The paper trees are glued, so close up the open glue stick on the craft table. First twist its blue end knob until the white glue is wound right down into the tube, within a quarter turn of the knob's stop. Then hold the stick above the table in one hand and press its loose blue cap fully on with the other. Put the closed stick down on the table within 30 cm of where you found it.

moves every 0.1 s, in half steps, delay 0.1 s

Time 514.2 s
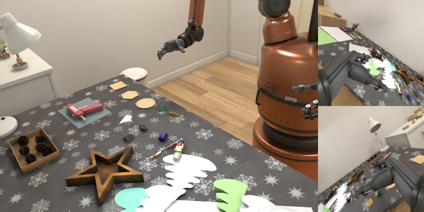C531 R499608532495511401400504506081t513490603i518589604m503590605r489590602e548532586 L582605416405527517513485598081t513510603i518411604m503411605r489410602e655521440

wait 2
Ri501500500r500491501
Rm501500500r500464495
Ri502500500m502500500r502447472
Rr502458456
Rr502482464
Rr501497483
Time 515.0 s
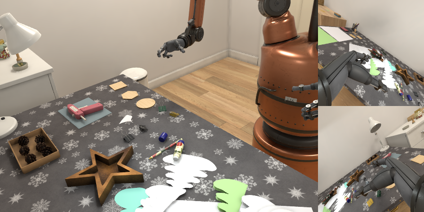C531 R499608531495511401400504506081t513490603i520589604m505590605r491534568e548532586 L582605416405527516513485598081t513510603i518411604m503411605r489410602e655521440

Rr500499494
Rr500500495
hold
Li501500500r500509501
Lm501500500r500536496
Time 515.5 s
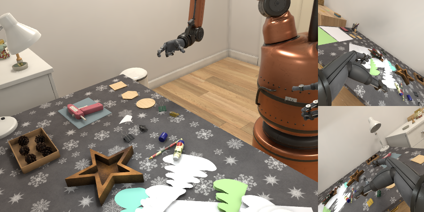C531 R499608531495511401400504506081t513489603i520589604m505590605r491534555e548532586 L582605416405527516513485598081t513510603i518411604m503411605r489412602e655521440

Li502500500m502500500r502553473
Lr502543457
Lr502519463
hold
Lr500501494
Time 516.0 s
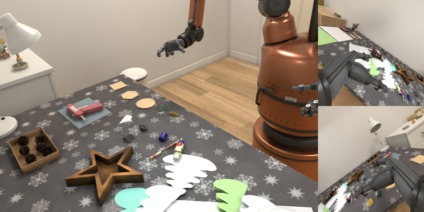C531 R499608531495511401400504506081t513489603i520589604m505590605r491534555e548532586 L582605416405527516513485598081t513510603i520411604m505411605r491467561e655521440

Rt500501500i500499500m500499500 Lt500499500i500501500m500501500r500500496
R502504492502500500500t500512501i500485501m500488500 L496496504498504500500t500488501i500515501m500512500
R501510478504502502500t500512501 L489490511494508502500t500488501r500499498
R502518456508504502500t500514501i500488500m500488500 L477482519488516505500t500486501i500512500m500512500
R501526438512506503500t500513500i500489500m500488500 L468476530482524507500t500488500m500512500
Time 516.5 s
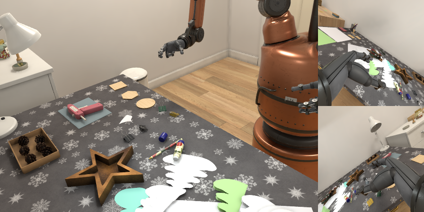C531 R499609528494514401400503507064t513500604i520575605m505579605r491534555e546533583 L580603417406527520517488598064t513500604i520425605m505421605r491466556e655521440

R502532426514506503500t500512500i500495500m500488500 L464470534480528507500t500495500i500505500m500507500
R504534424516506503500t500505500i500495500m500495500 L462468534478528507500t500495500i500505500m500505500
R504534422516506503500t500504500i500496500m500495500 L460468536478528509500t500494500i500503500
R502534422516506503500t500509499i500494500m500496499 L460468536478530509500t501481497i499508499m500508498r500500498
R502534422516506503500t500502500i500498500m500497500 L460468536478530507500t500494499i500504500m500504499r500500499
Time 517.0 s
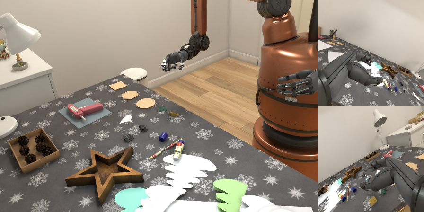C531 R499620506488529405401499513038t513514605i520565605m505565605r491534555e541538569 L568595429412526541545511589039t513484604i520433605m505433605r491466555e653520441

R504532424514508505500t501512498i500493499m500493499r500500499 L460468534478528509500t500505500i500499500m500499500
R504534424516508505500t500497500i500501500m500500501r500500501 L462472532477524511500m500497501r500500501
R502534422516506503500m500502500r500500501 L463478526475520515500
R502532420516506503500 L463480522475516519500t500502500
R504534422518508503500e510522417 L463480520473514521500
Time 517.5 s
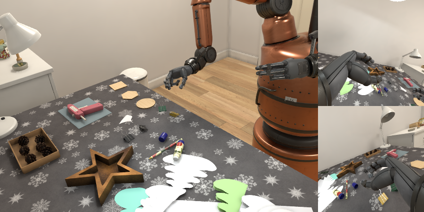C531 R500630485481542411402493518037t513515604i520564605m505564605r491534556e540545551 L558588437419527552559536572044t513489604i520432605m505432605r491466555e648523440

R504534424518510503500 L465482520473512521500
R502532422518508503500 L465484518473512521500
R502532422518508503500 L463484518473512521500
R502534422518508503500 L463484518473512521500
R504534422518508503500 L465484520473512521500
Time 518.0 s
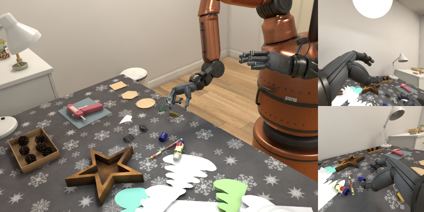C531 R500639466474555421404487523038t513514604i520564605m505565605r491534556e545553529 L549583442420525555557562554044t513489604i520432605m505432605r491466555e640528437

R504532424516508503500 L467484520473512521500
R503526438514506503500 L471486516477510517500
R501518454510504501500 L479488511483506513500
R500510472506504502500 L488492507490504509500
R501504490
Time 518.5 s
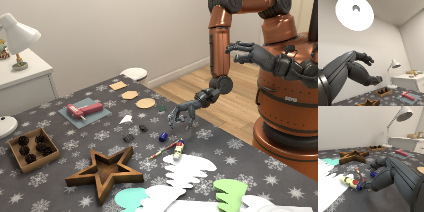C531 R501647449468564430405481526038t513514604i520564605m505565605r491534556e552561516 L541580446421524557549580534044t513489604i520432605m505432605r491466555e634532437

hold
L500500502
hold
hold
R500506496
R501514488
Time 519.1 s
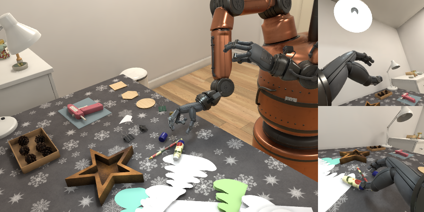C531 R501647449467564430406481526038t513514604i520564605m505565605r491534556e552562516 L541580446421523557549580534044t513489604i520432605m505432605r491466555e634533437

R503524480
R503528476
R501528476
R497522478
R495518482
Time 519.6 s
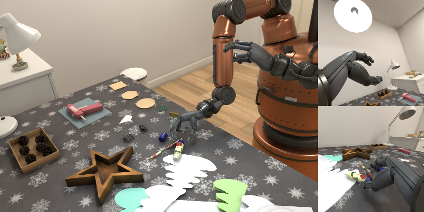C531 R501654443467564430405481526038t513514604i520564605m505565605r491534556e554570512 L541580446421523557549580534044t513489604i520432605m505432605r491466555e634533437

R493514484
R495510488
R498506492
R498502496
hold
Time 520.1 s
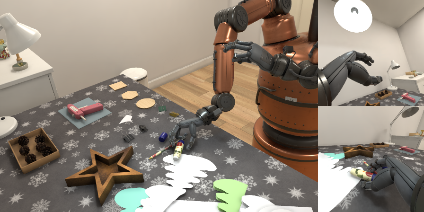C531 R500658440467564430406481526038t513514604i520564605m505565605r491534556e555575510 L541580446421523557549580534044t513489604i520432605m505432605r491466555e634533437

hold
hold
Rt500505500i500495500m500495500
hold
Rt500505500i500495500m500495500
Rt500504500i500495500m500495500
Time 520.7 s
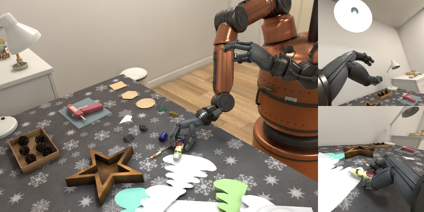C531 R500658440467564430406481527028t513519604i520559605m505560605r491534556e555575510 L541580446421523557549580534044t513489604i520432605m505432605r491466555e634533437

Rt500503500i500495500m500495500
Rt500503500i500494500m500495500
Rt500504500i500494500m500495500
Ri500494500m500495500
Rt500499500i500494500m500501500
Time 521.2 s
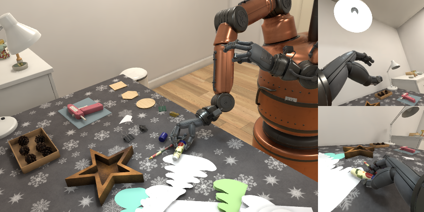C531 R499658440467564430406481527019t513522605i520552606m505554606r491534556e555575510 L541580446421523557549580534044t513489604i520432605m505432605r491466555e634533437

Rt500505499i500498499m500498499r500500499
Rt501512497i499496498m500495498r500500498
Rt501517495i499495497m500493497r500500497
Rt501512497i499495498m500494498
Rt500512497i499494498m500493497r500500498
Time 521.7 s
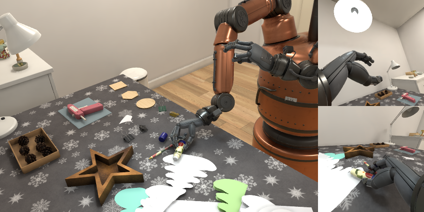C531 R500658440467564430406481527016t513524604i520550605m505554605r491534553e555575510 L541580446421523557549580534044t513489604i520432605m505432605r491466555e634533437

Rr500500498
Rr500500498
Rt500513496r500500498
R500494500500498498500m499493497r500500498 L500498500490502507500
R502482500t501514496r500501498 L500498500473508519500
R502464502500496496500i499494498m499492497r500501498 L500500500452514535500
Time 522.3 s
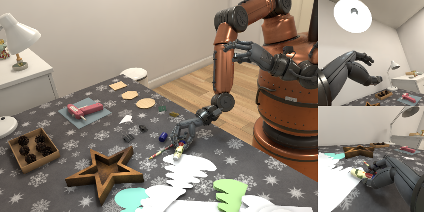C531 R500656440469564430405482526015t513524604i520549605m505554605r491534549e554573511 L541580446421523557544586525044t513489604i520432605m505432605r491466555e633534436

R504446502502492494500t501514496r500501498 L500500500433520550500
R504434504501490490500t501514496m500491497 L502500502419524558500
R508432506501484484500t501515496r500501499 L500500502415526561500
R510432505501480478500 L500498500417526561500
R510430507501476474500 L500498502417526561500
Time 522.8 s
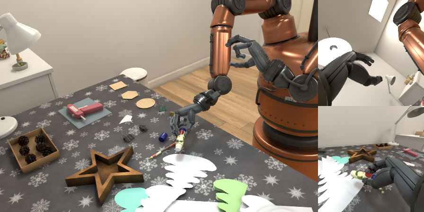C531 R502641440483567428402491516014t513524604i520549605m505554605r491536547e552554519 L541580446421524557498591459044t513489604i520432605m505432605r491466555e624545435

R512430507501474474500t501515495m499490496 L500498502417524561500
R512432507503474474500t501516495 L502500500417524561500
R514432505502474472500 L500498500415526561500
R514430505500474472500 L500498500415524561500
R514432507501472474500 L500498502417524561500
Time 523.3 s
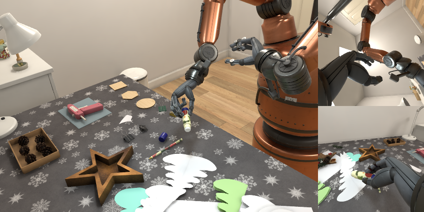C531 R506623442517568429402517492014t513525604i520548605m504554606r491536547e551538531 L541580446421524557447520418044t513489604i520432605m505432605r491466555e618543440

R514432505503474474500 L502498502417524561500
R514432505500474472500 L500500500415526561500
R517436509501472474500 L502498498415526561500
R515444517497470476500 L500498500415524561500
R515452523493470480500 L500498502415524561500
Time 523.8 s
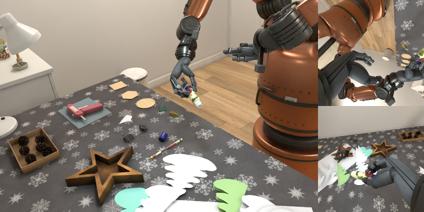C531 R511605444550560438414539469013t513525604i520548604m504554606r491536547e552533536 L541580445421523557446430453044t513489604i520432605m505432605r491466555e625524450

R517458527489468485500 L502498502415526561500
R518464531487466485500i499494499m500488495 L502498500415526561500e556442541
R518466533487468485500 L500498498425522554500
R518466533487468487500 L500500500442516539500
R518464531487468487500 L498502500463510526500
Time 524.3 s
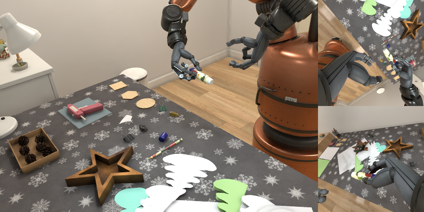C531 R516593452575545451434546441012t513525604i520546605m504554605r491536547e547536544 L541580446421523557491404527044t513489604i520432605m505432605r491466555e639511458

R518468531487468487500 L492502504485504511500
R515472527489472487500t500516495i499498499 L488502509
R511478519491480490500 L487504511
R507486512494488494500 L490502507
R504494506498494498500t500517495i499496499m500487495
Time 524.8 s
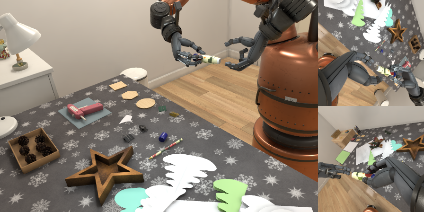C531 R520586460589532467455545423012t513526604i520546605m504554605r491536547e544540546 L539581448422524557500408538044t513489604i520432605m505432605r491466555e638511458

hold
R500500500
hold
hold
L500504504502498506500
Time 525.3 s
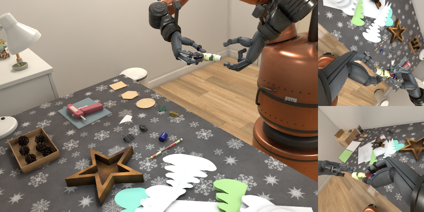C531 R521585460590532469457545422011t514526605i520546605m504554606r491536547e543540546 L538581448421524557500407538044t513489604i520432605m505432605r491466555e638511458

Rt499516494m501486494 L498508506507498512500
L498514508513496517500
L499518510515496521500
L500512508509496516500
hold
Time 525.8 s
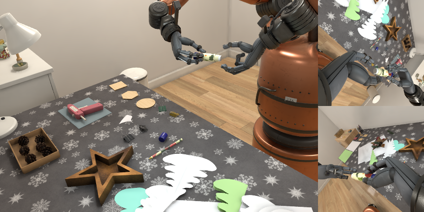C531 R521585460589532469457545422011t512526604i520545605m506554606r491536547e543540546 L538584449417507556512405530044t513489604i520432605m505432605r491466555e642515451

hold
Ri499498499m498487494
L500502500t500495500i500505500m500505500
L492506508504500506500
L485508515509498512500t500495500i500505500m500505500
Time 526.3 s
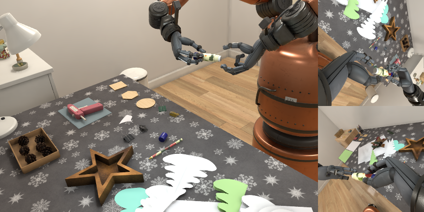C531 R521585460589532469457545422011t512526604i519546605m504554606r491536547e543540546 L537584451417505556514405528037t513486604i520436605m505436605r491466555e641516450

L479506517t500496500i500504500m500505500
L475502519502500504500t500496500i500504500m500505500
L477498519500500502500i500504500m500505500
L483500511t500497500i500504500m500505500
L490498507t500497500i500504500m500499500
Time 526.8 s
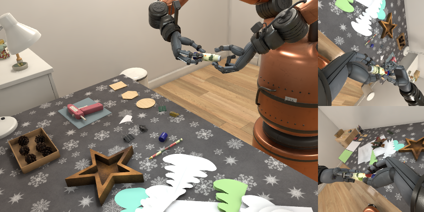C531 R520585460589532469457545422011t512526604i519546605m504554606r491536547e543540546 L531585455416500555517405526025t513480604i520443605m505443605r491466555e638519447

Lt500496500i500504500
Li500504500
Lt499496500i500499500
Lt499496500
Lt500496500i500499500
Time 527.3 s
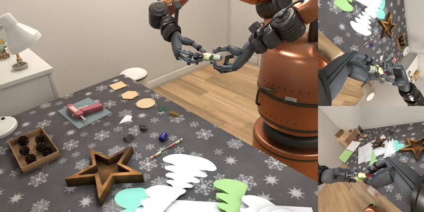C531 R521585460590532469457545422011t512526604i519546605m504554606r491536547e543540546 L531585455416500555518405526021t513475604i520443605m505440605r491466555e638519447

Lt500496500
Ri500499499m500486493 Lt500498500i500502500m500502500
Rt500513496m500489495 Lt501491497i499506498m500506498r500500498
Rt500504499i500499500m500496499 Lt502484494i499509497m500509497
Rt500499500i500501500m500501500 Lt502482493i499509497m500510496r500500497
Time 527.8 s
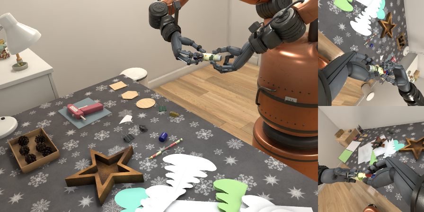C531 R521585460590532469457545422013t512525604i519546605m504554606r491536547e543540546 L531585455416500555518405526016t513472604i520445605m505441605r491466554e638519448

Rt500497500i500503500m500503500 Li499509498m500510497
Rt500496500i500506501m500505500 Lt500490497i499506499m500507498r500500498
Rt500486499i501520500m500513499r500499504 Lr500500498
Rt500489500i500517501m501509500 Lr500500498
Rt500494500m501505499r500499505 Lt501489496r500500498
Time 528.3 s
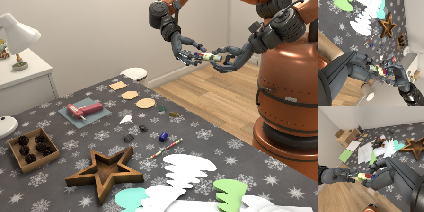C531 R521585460589532469457545422038t512514604i520562605m505565606r491535550e543540546 L531585455416500555518405526016t512472604i520446605m505441605r491466551e638519448

Rr500499504
Ri500501500r500499504 Lr500499498
hold
hold
R500498500500500498500 Lr500499499
R498500504498504494500
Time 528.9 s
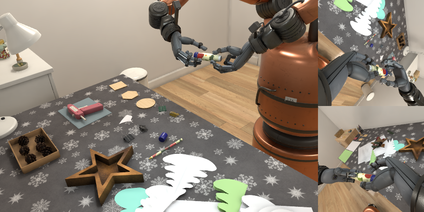C531 R521585460590532469457545422040t512513604i520566606m505566605r492534555e543541546 L531585455416500555518405526016t512472604i520446605m505441605r491465548e638519448

R494502508493508490500
R489502513489514485500
R485504517487520479500
R485504519487522475500
R485504517487520475500
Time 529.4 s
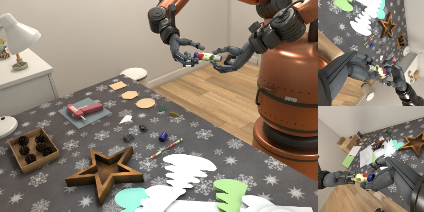C531 R518586463588516455454545424040t512513604i520566606m505566605r492534555e541542553 L531585455416500555518405526016t512472604i520446605m505441605r491464548e638519448

R489502513489516481500
R492502508495512484500
R496500504513506481500
R500500502535502474500
R502498500560500461500
